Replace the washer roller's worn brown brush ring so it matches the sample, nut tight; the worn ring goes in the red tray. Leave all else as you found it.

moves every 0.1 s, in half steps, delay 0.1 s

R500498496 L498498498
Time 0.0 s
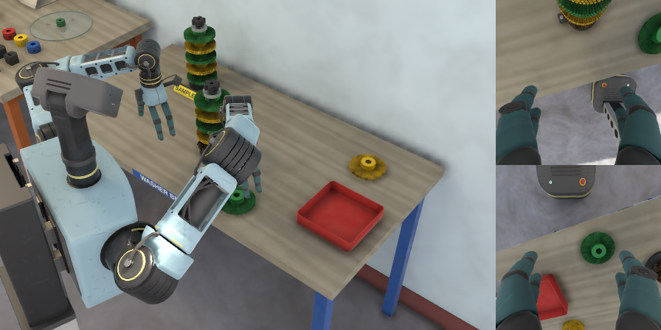C541 R487772546500600500449500586112t519434631i519566631m481566631r481434631e483694473 L427765598500600500552500414112t519566631i519434631m481434631r481566631e353726589

R500494496 L498492498
R500480496e500484502 L498480498e500480500
R498462498e500466502 L498462496e500460500
R498444498e498448502 L498444496e500442500
R498434498e498444502 L498434496e500432500
R500434496e498444500 L500432498e500432500
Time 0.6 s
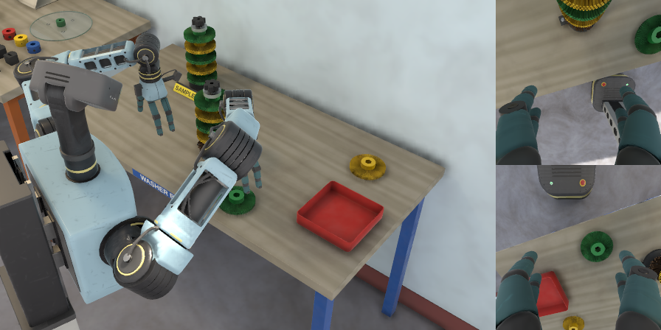C541 R487767546500600500449500586112t519434631i519566631m481566631r481434631e483689472 L427760598500600500552500414112t519566631i519434631m481434631r481566631e353720589

R500440496e500448500 L500440498e500438500
R500450498e500452502 L500450498e500448500
R498466498e500462506 L498466498e500464500
Le500482500
hold
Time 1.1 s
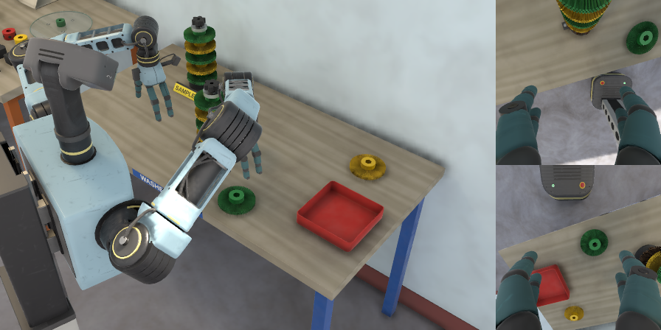C541 R487755546500600500449500586112t519434631i519566631m481566631r481434631e483677472 L428748598500600500552500414112t519566631i519434631m481434631r481566631e353708589

L498498496
hold
hold
hold
R500494496t500506500i500494500m500494500r500506500 L498496498t500494500i500506500m500506500r500494500
R500492496t500512500i500488500m500488500r500512500 L498492498t500488500i500512500m500512500r500488500
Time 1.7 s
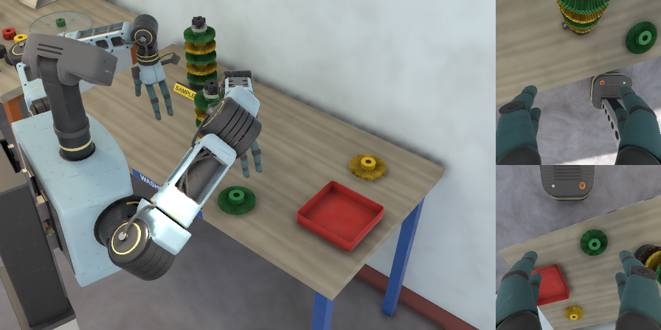C541 R487755546500600500449500586112t519435631i519565631m481565631r481435631e483676473 L427747598500600500552500414112t519565631i519435631m481435631r481565631e353708589

Rt500512500 Lt500488500i500512500m500512500r500488500
Rt500511500i500489500m500489500r500511500 Lt500489500i500511500m500511500r500489500
Rt500511500i500489500m500489500r500511500 Lt500489500i500511500m500511500r500489500
Rt500511500i500489500m500489500r500511500 Lt500489500i500511500m500511500r500489500
Rt500502500i500496500m500496500r500504500 Lt500489500i500511500m500511500r500489500
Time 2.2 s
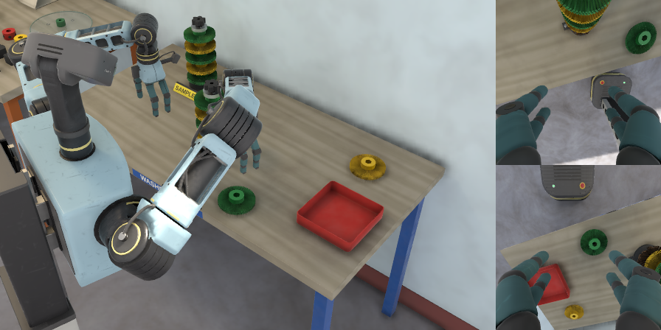C541 R487754546500600500449500586081t519452631i519549632m481549632r481451632e483676472 L427747598500600500552500414081t519548631i519451631m481451631r481549631e353707589

Rt500513499i500479499m500479499r500521499 Lt500490500i500511500m500511500r500489500
Rt500502500i500497500m500497500r500503500 Lt500496500i500506500m500506500r500494500
Rt500516498i500478497m500478497r500522497 L498498496t500486498i500522497m500522497r500478497
R498498496t500496500i500505500m500505500r500495500 L496498494t500496499i500505499m500505499r500495499
R498498494t500496500i500506500m500506500r500494500 Lt500484497i500523495m500523495r500477495
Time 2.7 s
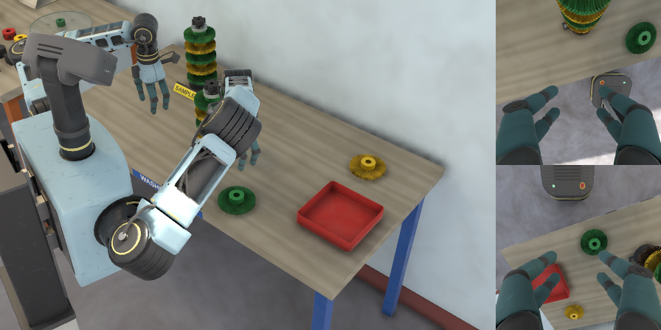C541 R487754546500600500449500586051t519465631i519533631m481533631r481467631e483676472 L427747598500600500552500414048t519533631i519468631m481468631r481532631e353707589

Ri500511500m500511500 Lt500505501i500493501m500493501r500507501
L498498496502500500500
hold
hold
hold
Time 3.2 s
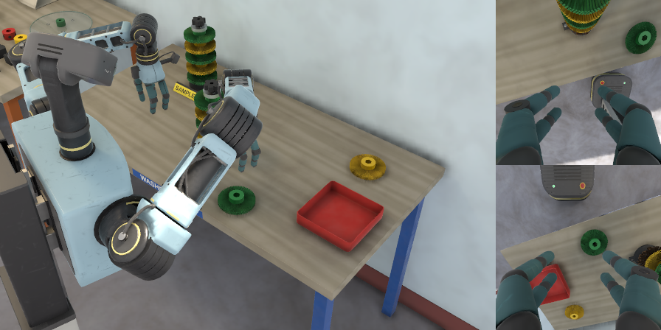C541 R487754545500600500449500586067t519458631i519542631m481542631r481458631e483676472 L427747597500600500552500414054t519535631i519465631m481465631r481535631e353708589

R496498498502500502500
R482502499504498510500
R458508505507494524500
R426510510513488544500
R393502519522484567500e540544487 L498498498
R371482526533482589500e553560480
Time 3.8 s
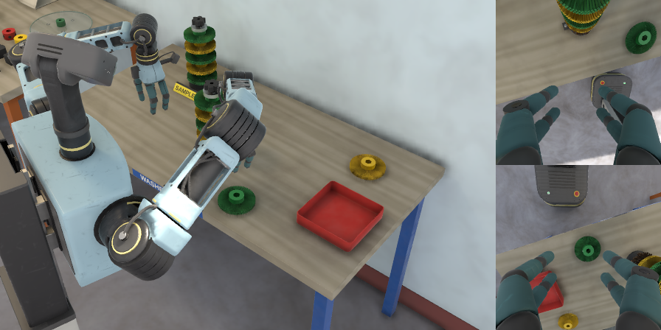C541 R481755546488599503447491584068t519458631i519542631m481542631r481458631e486678471 L427747597500600500552500414056t519536631i519464631m481464631r481536631e353708589

R361450534547484605500e563580472
R375408540562490620500e569596460
R413362545576502628500e570614448
R477328547588522631500e566632436
R536330555592548619500e554632430
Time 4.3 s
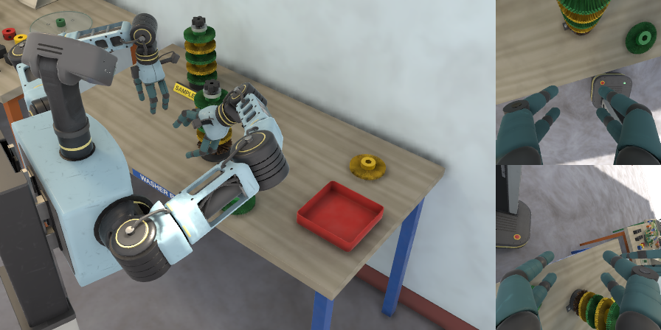C541 R453742554424559527469431565068t519458631i519542631m481542631r481458631e498693465 L427747598500600500552500414056t519536631i519464631m481464631r481536631e353709589

R568382570573574590500e534612445
R599438585534598571500e519582455
R649484587486612574500e513568454
R700526560447614590500e514566442
R720574519421606604500
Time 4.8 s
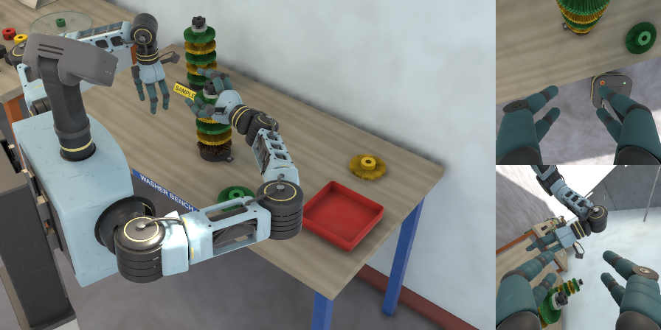C541 R467717572439487578547415523068t519458631i519542631m481542631r481458631e506713453 L427747598500600500552500414056t519536631i519464631m481464631r481536631e353709589

R695624468405590611500e510564424
R640662424397568611500e504564424
R578670384395544607500e498566422
R545632347409518591500e495560406
R544560319436498562500e492548386
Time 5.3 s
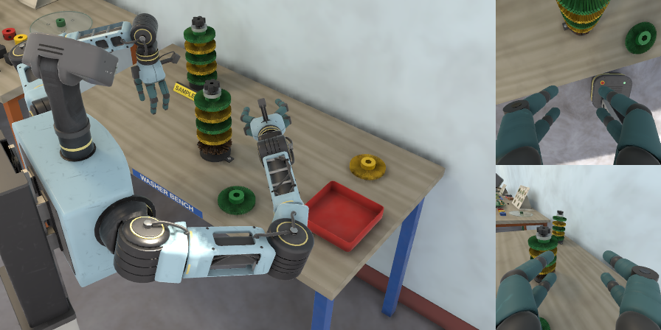C541 R505742567494528596599487510068t519458631i519542631m481542631r481458631e508726438 L427747597500600500552500414056t519536631i519464631m481464631r481536631e353709589

R554492306467480531500e486534370
R554450304490470508500e478522369
R540434313502464494500e474510379
R519432329508462488500e471500393
R505434348510460484500e473492409
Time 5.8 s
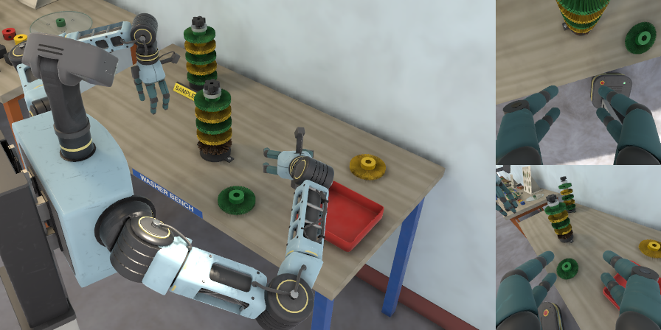C541 R515745529476549584597515519068t519458631i519542631m481542631r481458631e505733411 L428746597500600500552500414056t519536631i519464631m481464631r481536631e353709589

R492440370510462484500e474488427
R487448394508468484500e480486445
R486460420506474486500
R490474448504482490500
R493486472
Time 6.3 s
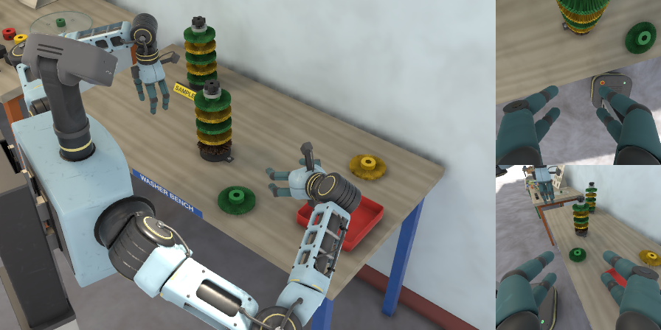C541 R515732501461547579590501543068t519458631i519542631m481542631r481458631e500730394 L427746597500600500552500414056t519536631i519464631m481464631r481536631e353709589

hold
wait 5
R498500500
hold
hold
hold
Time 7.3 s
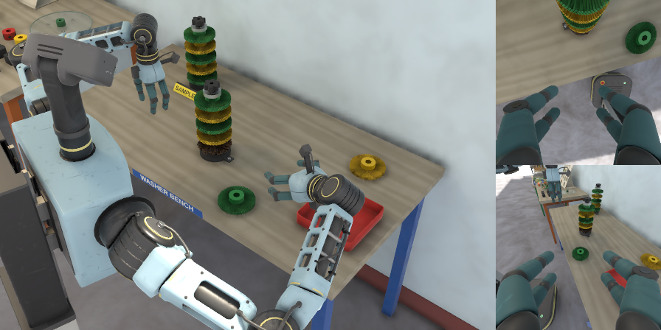C541 R514731499459547578589500546068t519458631i519542631m481542631r481458631e500730394 L427747597500600500552500414056t519536631i519464631m481464631r481536631e353709589

R498498498 L498498496
L504500490494502496500
L519504477486508488500
L537508455473514475500
L562506432459522463500
L585494407446528448500
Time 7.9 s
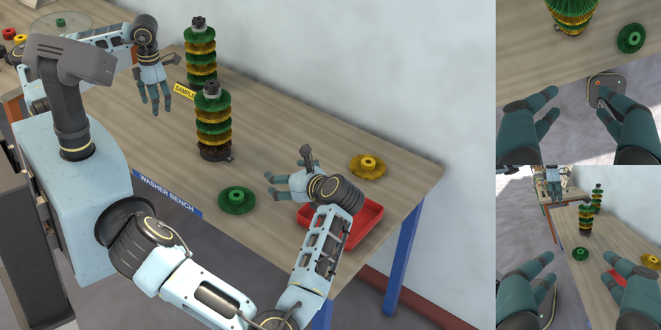C541 R514731499459547578589500546068t519458631i519542631m481542631r481458631e500730394 L430747594506600494548492413056t519536631i519464631m481464631r481536631e353710589

L608474385432530434500e518544503
L626440366421530418500e528562503
L638400360411526405500e538570503
L644354366403518395500e550568504
L646314384395506393500e566566504
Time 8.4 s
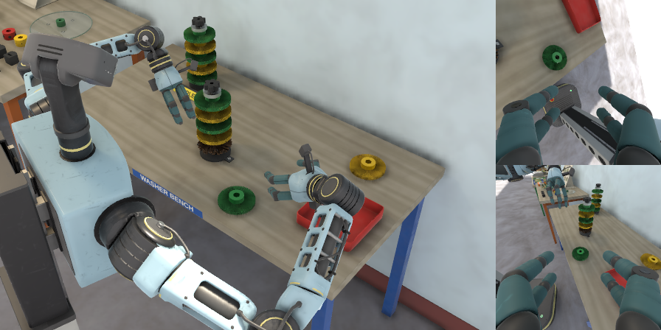C541 R514731499459547578589500546068t519458631i519542631m481542631r481458631e500730394 L454740569542573446512436424056t519536631i519464631m481464631r481536631e357719590

L643288414389490399500e582564503
L642284450387476412500e600556501
L645308478388464439500e614544500
L658354491395458471500e628524498
L675418477410456507500e640508492
